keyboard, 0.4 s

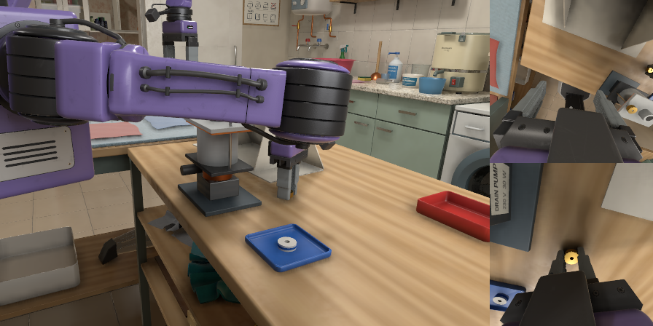R 103 312 763, 0 100 0, 52 0 85, 26. L -170 70 1006, 0 100 0, 68 0 -74, 94. Base. Camera 328, 1 31 95, 100 -2 0

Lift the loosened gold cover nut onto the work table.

R> z12
